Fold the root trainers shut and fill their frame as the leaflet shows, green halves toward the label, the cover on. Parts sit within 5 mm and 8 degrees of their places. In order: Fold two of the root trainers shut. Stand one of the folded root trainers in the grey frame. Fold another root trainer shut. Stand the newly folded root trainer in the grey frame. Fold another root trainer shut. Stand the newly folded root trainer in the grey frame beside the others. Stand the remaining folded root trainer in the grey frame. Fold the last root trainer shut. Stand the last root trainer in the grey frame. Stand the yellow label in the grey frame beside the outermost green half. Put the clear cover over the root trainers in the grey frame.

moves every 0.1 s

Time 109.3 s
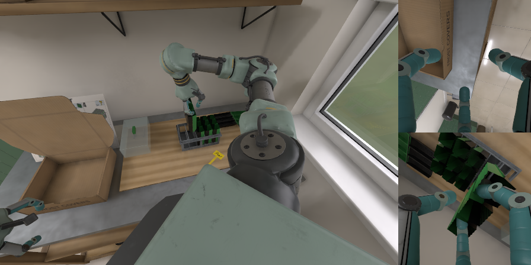C548 R493606381522596520406526479038t500478643i527511645m472511645e550560364 L382619267484595528572531438075t500546647i539477647m461477647e379573182 E443548

hold
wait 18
R501509498500501501500
R502520498500501502500
R503527498
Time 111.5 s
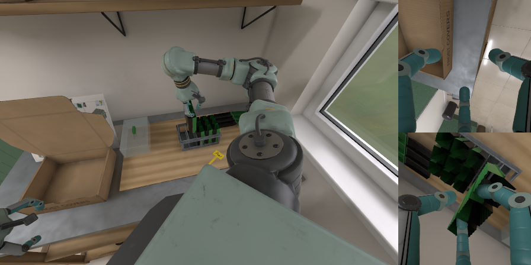C548 R493610381521596519405525479038t500478643i527511645m472511645e551561364 L382619267484595528572531438075t500546647i539477647m461477647e379573182 E443548

R503526498500501502500
R502520498
R501514498
R500510498498500500500
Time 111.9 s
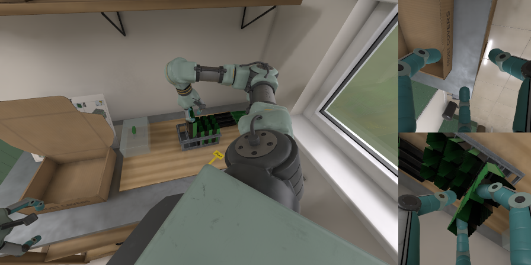C548 R494617381520596519405523480038t500478643i527511645m472511645e552564363 L382619267484595528572531438075t500546647i539477647m461477647e379573182 E443548

R500508499496500499500
R499507501494500498500
R499508504493500498500
R498512508492500498500
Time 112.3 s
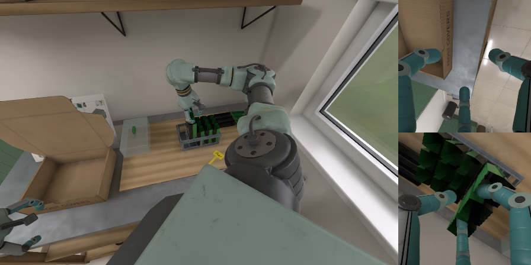C548 R493620382522597513405524478038t500478643i527511645m472511645e551566364 L382619267484595528572531438075t500546647i539477647m461477647e379573182 E443548

R498519509492500498500
R498527507494500498500
R499533504496500499500
R500532501
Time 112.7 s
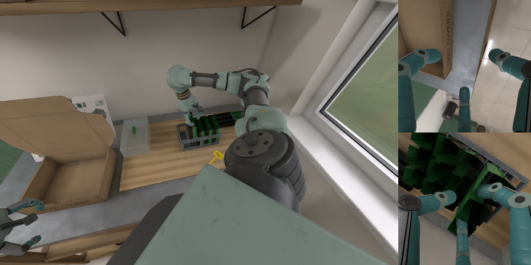C548 R493630385524597506406524477038t500478643i527511645m472511645e548570364 L382619267484595528572531438075t500546647i539477647m461477647e379573182 E443548

R501526499
R501519498
R500514498
R500512498
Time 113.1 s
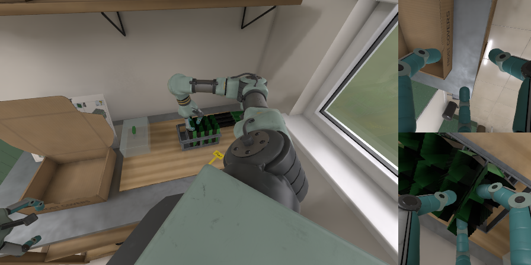C548 R493637385524597505406524477038t500478643i527511645m472511645e547573363 L382619267484595528572531438075t500546647i539477647m461477647e379573182 E443548

R500512499
hold
R501504499
hold
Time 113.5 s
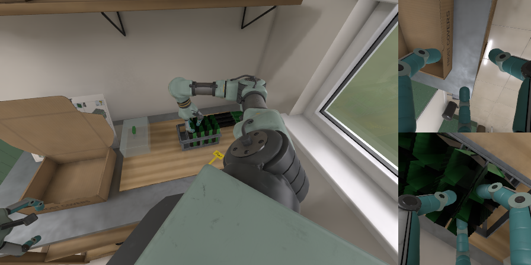C548 R493640385524597505406524477038t500478643i527511645m472511645e547575363 L382619267484595528572531438075t500546647i539477647m461477647e379573182 E443548

hold
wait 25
R500495498t500499501i489498497m511497497
R500491498t500491502i497502499m504502499
R499482497501501500500t500481503i507508501m493508501
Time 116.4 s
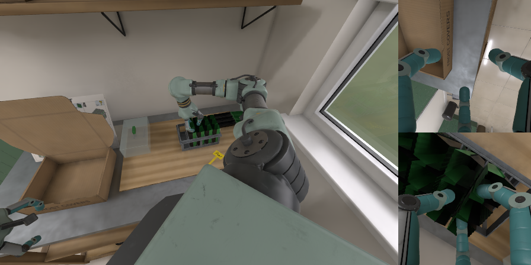C548 R493639385523597506406524477042t500473645i528511645m472512645e547575363 L382619267484595528572531438075t500546647i539477647m461477647e379573182 E443548

R499475497t500479502i512511501m488511501
R503465501500498501500i512511501m488511501
R510461509499492502500t500493501i507506501m493506501
R523470522497482506500e523488496
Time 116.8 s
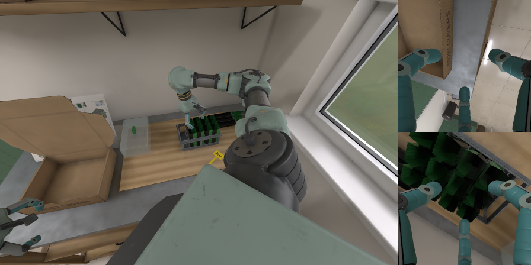C548 R494628386522597506407523473075t500455647i539523647m460523647e549570363 L382619267484595528572531438075t500546647i539477647m461477647e379573182 E443548

R534485533496472508500e535494490
R543497541495466511500e540496487
R546500545496463511500e538494486
R546498547496461512500e531492488
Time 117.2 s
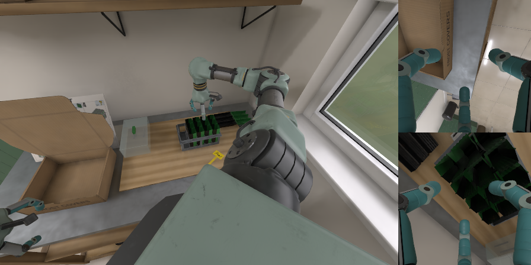C548 R507627400508600506421510440075t500455647i540523647m460523647e561567360 L382619267484595528572531438075t500546647i539477647m461477647e379573182 E443548

R546494548497460512500e521497491
R545494549497460512500e509509494
R545501546497462511500e495525498
R543509543496464511500
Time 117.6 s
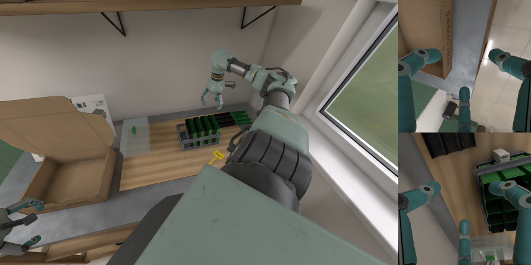C548 R521626416492600501454498411075t500455647i540523647m460523647e566568357 L382619267484595528572531438075t500546647i539477647m461477647e379573182 E443548

R534529531497471509500
R519553517
R506572503
R499577498
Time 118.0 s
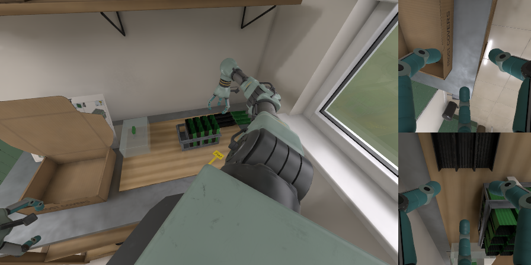C548 R527643423485599496472492404075t500455647i540523647m460523647e558580357 L382619267484595528572531438075t500546647i539477647m461477647e379573181 E443548

R498564496
R498543497501500499500
R499523497
hold
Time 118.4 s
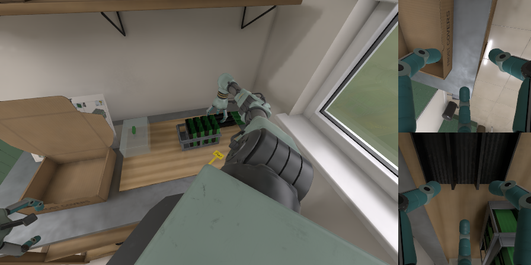C548 R527658422486599497473493404075t500455647i540523647m460523647e552589356 L382619267484595528572531438075t500546647i539477647m461477647e379573181 E443548

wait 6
R500497498
hold
hold
hold
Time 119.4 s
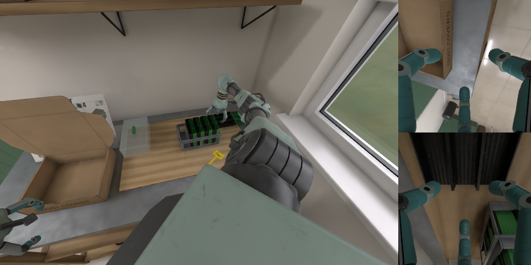C548 R527659422486599497472493404075t500455647i540523647m460523647e552590356 L382619267484595528572531438075t500546647i539477647m461477647e379573182 E443548

Re500493503
Re502488505
Re503484506
Re501484507
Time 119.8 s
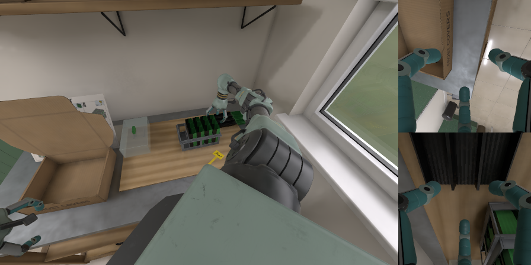C548 R527659422487599497472493404075t500455647i540523647m460523647e553586357 L382619267484595528572531438075t500546647i539477647m461477647e379573182 E443548

Re500485506
Re499486505
Re498488505
Re497488506
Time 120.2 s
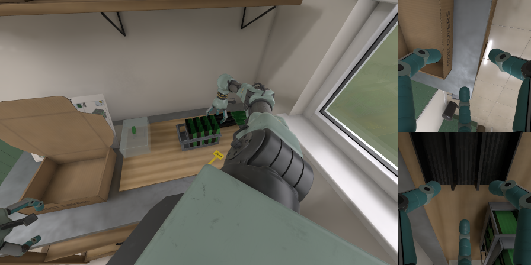C548 R527659422487599497473493404075t500455647i540523647m460523647e554581359 L382619267484595528572531438075t500546647i539477647m461477647e379573182 E443548

hold
Re496489505
hold
Re495489505
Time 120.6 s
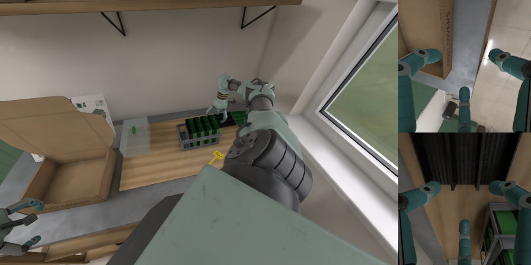C548 R527659422486599497472493404075t500455647i540523647m460523647e554577360 L382619267484595528572531438075t500546647i539477647m461477647e379573182 E443548

hold
Re494490505
hold
Re493492505
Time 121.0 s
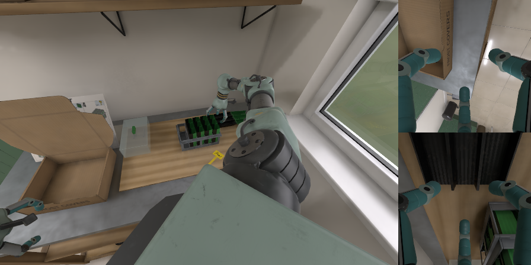C548 R527658422486599497472493404075t500455647i540523647m460523647e554573361 L382619267484595528572531438075t500546647i539477647m461477647e379573182 E443548

Re493492504
hold
Re492493504
hold
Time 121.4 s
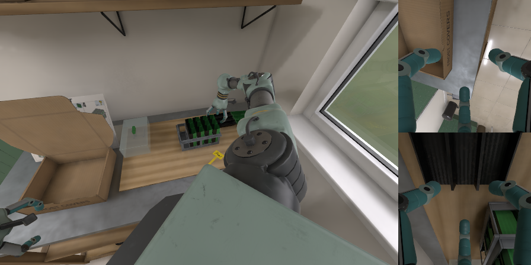C548 R527659422486599497473493404075t500455647i540523647m460523647e553571362 L382619267484595528572531438075t500546647i539477647m461477647e379573182 E443548

Re491493504
hold
R500498498e490494505
Re490493504
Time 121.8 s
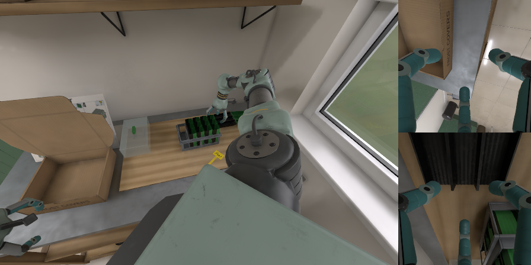C548 R527659422486599497472493404075t500455647i540523647m460523647e552568363 L382619267484595528572531438075t500546647i539477647m461477647e379573182 E443548

hold
Re489492504
hold
hold
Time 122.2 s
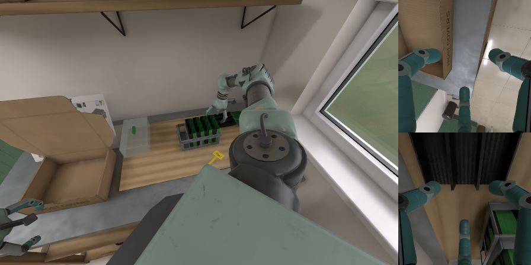C548 R527658422486599497473493404075t500455647i540523647m460523647e549565364 L382619267484595528572531438075t500546647i539477647m461477647e379573182 E443548

hold
hold
hold
R503513498t500506500i495497500m505497500
R504525499500500499500t500512500i489494500m510494500
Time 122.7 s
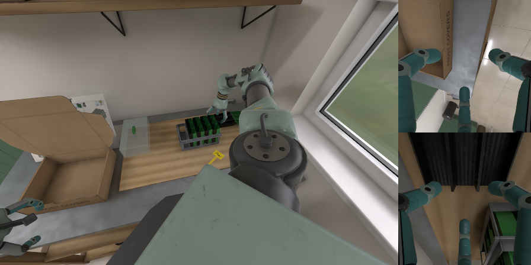C548 R527660423486599497472493404070t500458647i537522647m462522647e549565364 L382619267484595528572531438075t500546647i539477647m461477647e379573182 E443548

R505524499t500513500i489494500m511494500
R503512499t500505500
R503502499t500502499i498499499m503498499e498510498
R501501498t500502499i498498499m502499499e499509498
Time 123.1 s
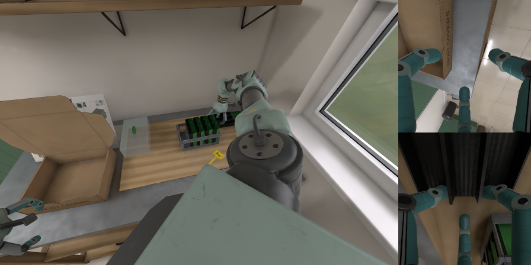C548 R528665423487599497473494404051t500467646i529518646m471517647e545571364 L382619267484595528572531438075t500546647i539477647m461477647e379573182 E443548

R500492498e505501499
R500478499499500501500e511490498
R507457500499501506500i499498500
R516442498498501510500
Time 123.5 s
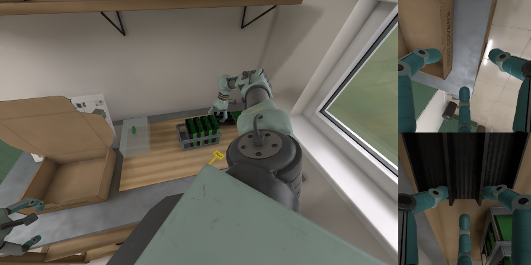C548 R529658423485599496472492404050t500468646i529518646m472516646e549569363 L382619267484595528572531438075t500546647i539477647m461477647e379573181 E443548

R524447483498500511500
R526463465498500510500
R524481448498500507500
R520491439
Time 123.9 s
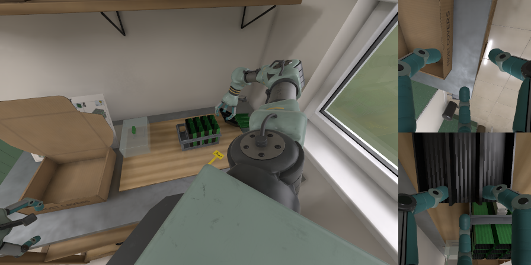C548 R537646413474596494473487405050t500468646i529518646m472516646e569558357 L382619267483595528572531438075t500546647i539477647m461477647e378573182 E443548

R516496435
R514498433
R514499433500499499500
R514499433500498498500
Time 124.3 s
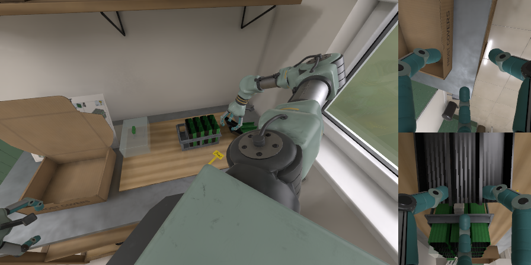C548 R542646391475597494473487405050t500468646i529518646m472516646e585550346 L382619267484595528572531438075t500546647i539477647m461477647e378573182 E443548

R514499433500497497500
R514499433500496496500e525481472
R509501433502495491500e517482479
R502503435504494483500e504485493
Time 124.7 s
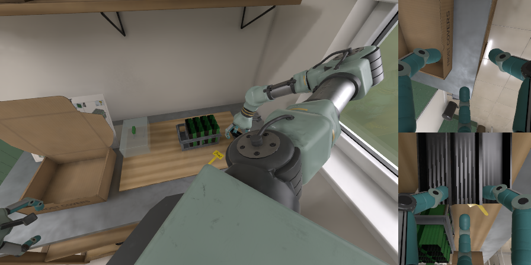C548 R546647370482598495476490403050t500468646i529518646m472516646e594543336 L382619267484595528572531438075t500546647i539477647m461477647e378573182 E443548

R491505440506494477500e490492510
R481505451508494473500
R472504463510495472500
R467503473511496471500
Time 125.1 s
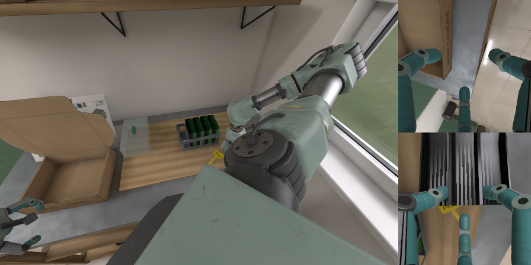C548 R541649354512599503483505402050t500468646i529518646m472516646e589543343 L382619267484595528572531438075t500546647i539477647m461477647e378573182 E443548

R464503480512497471500
R462503483512498471500
R460501487512498471500e414567542
R459499489512498470500e400558536
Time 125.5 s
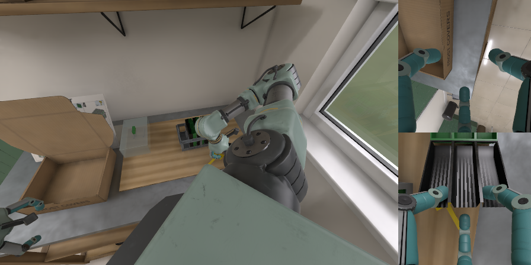C548 R530650348543589515489521403050t500468646i529518646m472516646e567562358 L382619267484595528572531438075t500546647i539477647m461477647e379573182 E443548

R459498492512498470500e390544528
R461498494513498471500
R477492498507499485500
R498484502499500504500
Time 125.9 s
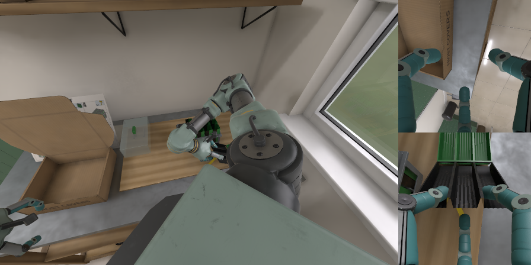C548 R520649347564572525499534406050t500468646i529518646m472516646e535574365 L383619267484595528572531438075t500546647i539477647m461477647e380573182 E443548

R520475506491501522500
R533471509488501532500
R537471513487501536500
R537474515487500536500
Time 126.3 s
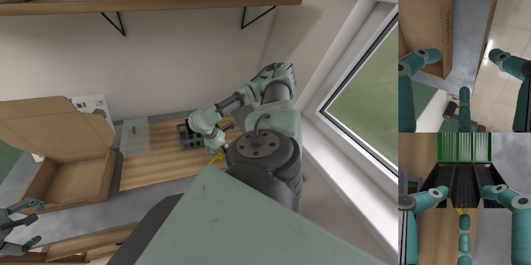C548 R528641350537592512488518402050t500468646i529518646m472516646e564561359 L382619267483595528572531438075t500546647i539477647m461477647e378573182 E443548

R535479515487499536500
R535484515488499535500
R536490514488499534500e568469428
R537494514489499533500e555487433
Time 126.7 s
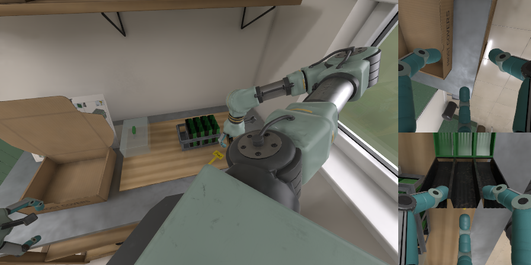C548 R539637355499600497485497401050t500468646i529518646m472516646e594543337 L382619267484595528572531438075t500546647i539477647m461477647e379573182 E443548

R532498512491500528500e537500450
R523500509494500521500e522505468
R512500505497500512500
hold
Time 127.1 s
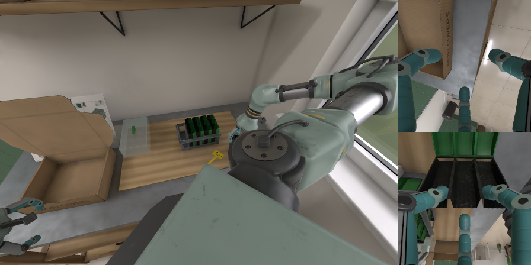C548 R545637358476597490486487402050t500468646i529518646m472516646e604543323 L382618267484595528572531438075t500546647i539477647m461477647e378573182 E443548

hold
hold
hold
hold
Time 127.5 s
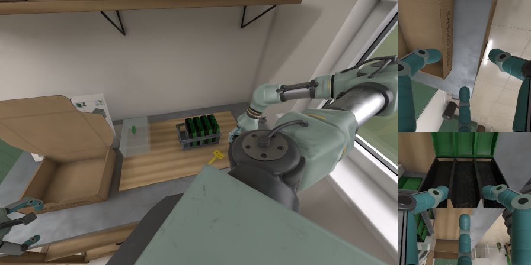C548 R546636358476597490487487402050t500468646i529518646m472516646e605543323 L382618267484595528572531438075t500546647i539477647m461477647e378573182 E443548

hold
R501499499
hold
R501500499
hold
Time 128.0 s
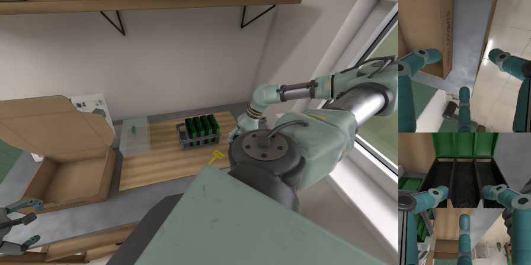C548 R546637358476597490487487402050t500468646i529518646m472516646e604543323 L382618267484595528572531438075t500546647i539477647m461477647e378573182 E443548

R500499499
hold
hold
hold
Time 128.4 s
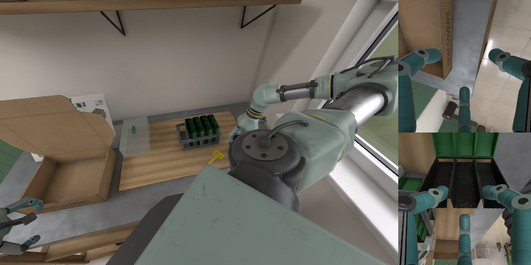C548 R546637358476597490487487402050t500468646i529518646m472516646e604543323 L382618267484595528572531438075t500546647i539477647m461477647e378573182 E443548

R504496500502500496500t500501500i498499500
R510494502504500489500i499500500
R520490506508499478500t500499500i501500500m499500500
R530489510512499469500t500498500i502501500m498501500
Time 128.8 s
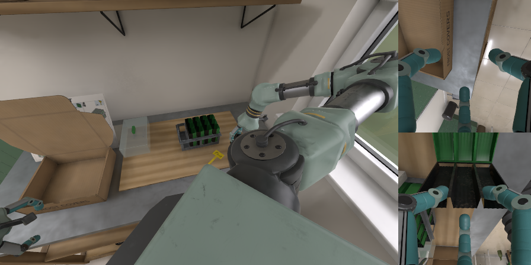C548 R548636359486599494486492401050t500467646i529518647m472516646e603540324 L382618267484595528572531438075t500546647i539477647m461477647e378573182 E443548

R545496517514500466500t500496500i504501500m497502500e484484519
R557507522514500466500t500495500i504502500m496503500e487494518
R565520525513500470500t500490500i509504500m491505500e487504519
R564530523511500474500t500491500e487511521
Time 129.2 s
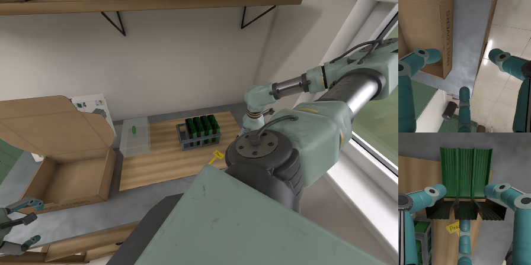C548 R566637367524597509487512402062t500461646i534520647m467519646e599537330 L382619267484595528572531438075t500546647i539477647m461477647e379573182 E443548

R548536517507500482500m494503500e485516523
R529538509504500490500e487519521
R512533503
R503526499
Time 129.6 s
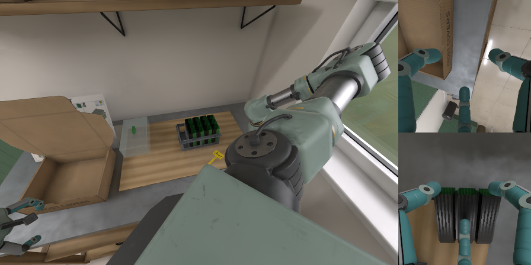C548 R579650371538591515489520403074t500455646i539523647m461522646e594542336 L382619267484595528572531438075t500546647i539477647m461477647e378573182 E443548

R500522498
R499518498
R502502498500500499500m496502502
R503484499500500500500m492504503
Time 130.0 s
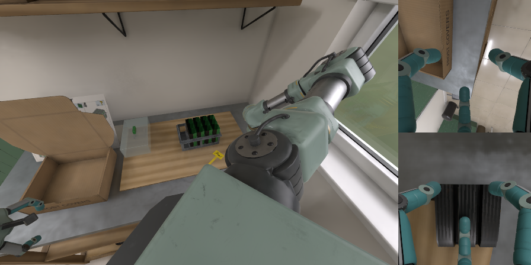C548 R579655372538591515490520403068t500455646i539523647m468518644e593545340 L382619267484595528572531438075t500546647i539477647m461477647e379573183 E443548

R503481499495500510500m489506504e516487479
R499485497490500524500e522487471
R497492496486500534500m499501500e525494467
R495495497486501538500m502500499e523505470
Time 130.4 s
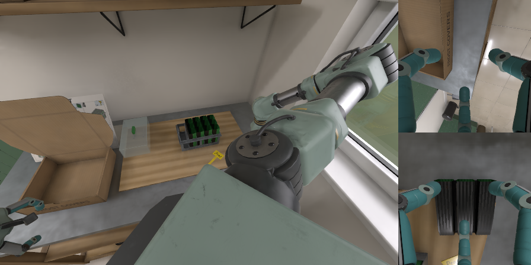C548 R578651370520598505486508401076t500455646i539523647m458524647e598541331 L382619267484595528572531438075t500546647i539477647m461477647e378573182 E443548

R495497499487501539500m502499499e521519473
R494498500487500538500e517532479
R495498500490499531500e512531485
R495498499493499522500
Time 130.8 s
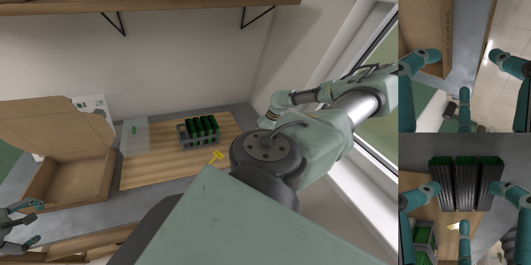C548 R576650370479597490486487402075t500455646i539523647m460523646e605548324 L382619267484595528572531438075t500546647i539477647m461477647e378573182 E443548

hold
R498498498499500505500
hold
hold
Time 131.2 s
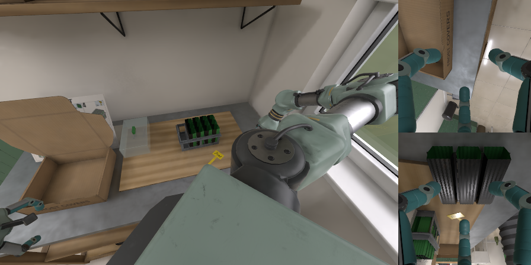C548 R574650370469594488488483402075t500455646i539523647m460523646e605552322 L382619267484595528572531438075t500546647i539477647m461477647e378573182 E443548

hold
hold
R501499499499504500500
R501499499497510499500
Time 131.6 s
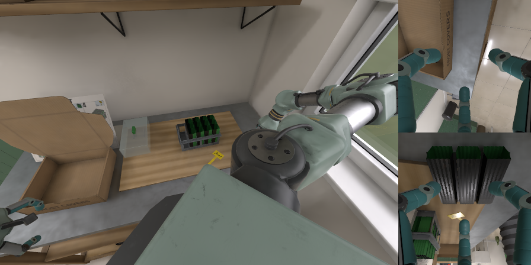C548 R574650370469594488486483402075t500455646i539523647m460523646e605552322 L382619267484595528572531438075t500546647i539477647m461477647e378573182 E443548

R502499499493525497500
R504499499488541494500
R505499499485554492500
R505499500483560492500
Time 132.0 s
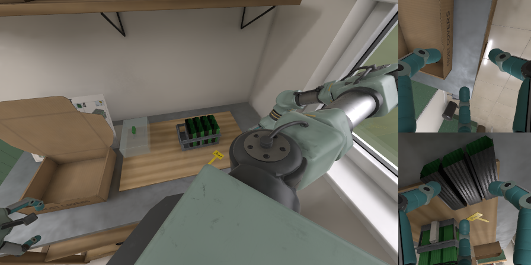C548 R576650370470595489444473422075t500455646i539523647m460523646e604548324 L382619267484595528572531438075t500546647i539477647m461477647e378573182 E443548

R505499500483562492500
R506499500483562492500e489485514
R509501501482562491500e492492510
R513504502482562491500e496500505
